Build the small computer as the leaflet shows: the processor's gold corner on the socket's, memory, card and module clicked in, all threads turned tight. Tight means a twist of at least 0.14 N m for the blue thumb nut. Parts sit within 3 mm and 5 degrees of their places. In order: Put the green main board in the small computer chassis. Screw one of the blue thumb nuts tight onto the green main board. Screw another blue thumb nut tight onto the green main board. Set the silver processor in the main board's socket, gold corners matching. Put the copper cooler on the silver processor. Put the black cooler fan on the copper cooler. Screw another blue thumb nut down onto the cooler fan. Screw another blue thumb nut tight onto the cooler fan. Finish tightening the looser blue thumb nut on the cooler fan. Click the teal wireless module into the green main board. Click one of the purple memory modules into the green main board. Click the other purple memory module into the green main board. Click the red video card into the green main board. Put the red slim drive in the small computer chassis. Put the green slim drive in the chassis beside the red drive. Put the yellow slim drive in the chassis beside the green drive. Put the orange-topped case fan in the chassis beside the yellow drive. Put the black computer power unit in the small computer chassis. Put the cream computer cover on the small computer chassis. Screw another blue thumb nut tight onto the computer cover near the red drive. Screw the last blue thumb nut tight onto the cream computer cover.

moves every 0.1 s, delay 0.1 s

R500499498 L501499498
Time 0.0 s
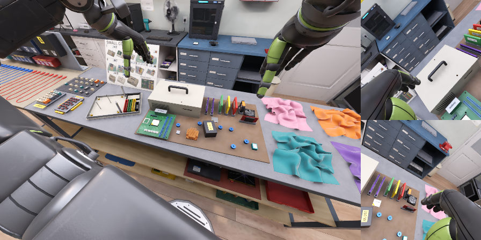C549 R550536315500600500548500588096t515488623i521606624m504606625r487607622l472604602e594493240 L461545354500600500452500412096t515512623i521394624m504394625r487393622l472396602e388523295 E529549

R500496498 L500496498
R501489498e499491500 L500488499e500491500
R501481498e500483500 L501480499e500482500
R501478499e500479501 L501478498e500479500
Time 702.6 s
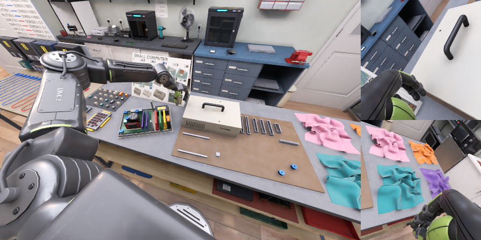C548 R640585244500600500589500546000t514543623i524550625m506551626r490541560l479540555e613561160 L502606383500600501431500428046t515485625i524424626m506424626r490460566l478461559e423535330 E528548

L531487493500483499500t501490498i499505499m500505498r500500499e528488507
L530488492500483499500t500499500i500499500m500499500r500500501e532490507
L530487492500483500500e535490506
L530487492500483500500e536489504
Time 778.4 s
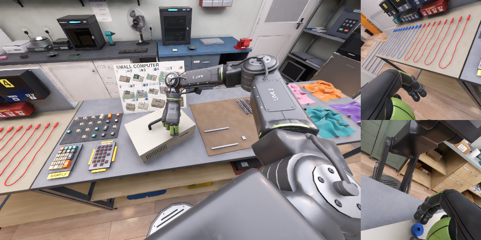C548 R493612335500600500488500401026t515526624i524568625m506568625r490540565l479539559e558541335 L357585243500600500589500455040t515480624i523426626m506426625r490460566l479461560e385559159 E472548

Ri500495500m500495500
Rt500498500i500496500m500495500
Ri500496500m500495500
Ri500495500m500495500
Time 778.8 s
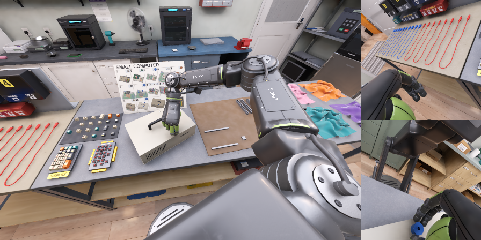C548 R493612335500600500488500401018t515527624i524562625m506561626r490540566l478539560e558541335 L357585243500600500589500455040t515480624i523426626m506426625r490460566l479461560e385559159 E472548

Ri500495500m500499500
Ri500497500
Rt501511498i499496498m500494497r500501498l500501499
Rt502520494i498492496m499490495r500500497l501500497
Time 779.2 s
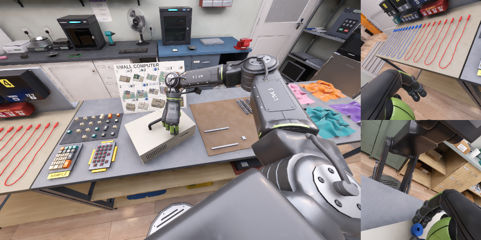C548 R493612335500600500488500401016t515528624i524559626m506559626r490540566l478539559e558541336 L357585243500600500589500455040t515480624i523426626m506426625r490460566l479461560e385559159 E472548

R502499500500503500500t502518495r500500497l501501497
R501499500500516500500t502519494i498490496m499489495r500500497
R501499499500531500500r500500497l501500498
R501499499500540500500t503521493i498488496m500488494r500500497l500500498
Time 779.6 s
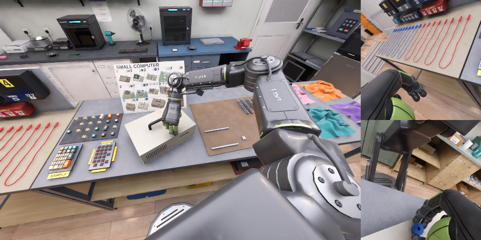C548 R493612335501600500464500407013t514530624i523558625m506558625r490540562l479540556e564541334 L357585243500600500589500455040t515480624i523426626m506426625r490460566l479461560e385559159 E472548

R501499500500541500500t504525491i498487495m500486493r500500497l500500498
R501499500500526501500t506528489i498487495m499485492r500500497l500500498
R501499501500509501500m498483492l500501498
Ri497490495r500501498l500501498
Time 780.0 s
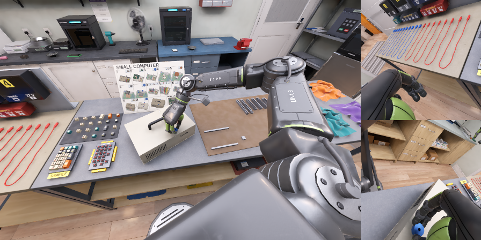C548 R493612335500600499431500428012t512531623i524556624m506559625r491540559l479540553e573541332 L357585244500600500589500455040t515480624i523426626m506426625r490460566l479461560e385559159 E472548

Ri497489495l500501498
R500499500500502500500
R500499501500509500500m499483491r499501499l500501499e506495497
R500499501501516500500
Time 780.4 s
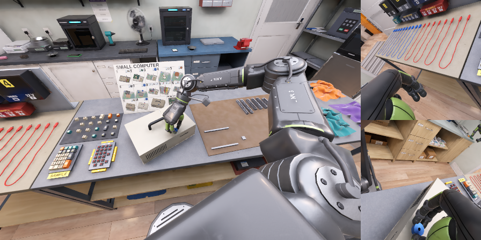C548 R493612335501600499427500432012t513531623i524557624m505559625r490541557l478541551e574540331 L357585244500600500589500455040t515480624i523426626m506426625r490460566l479461560e385559159 E472548

R500499501501520500500
R500498500500520501500t507526490i497487495m502487494r500501499
R500498500500514501500
hold
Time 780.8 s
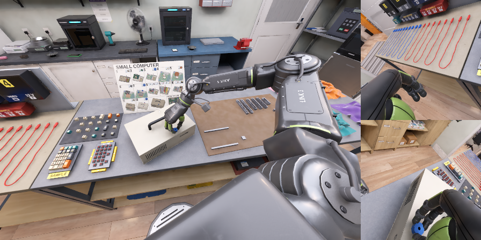C548 R493612335500600499411500454010t513532623i524557625m505557625r490542556l478542551e579538328 L357585244500600500589500455040t515480624i523426626m506426625r490460566l479461560e385559159 E472548

Rm501486492r500501499
hold
Rt505519494i497490496m500489495
R501499499500499500500t501507498i499496498m499496498
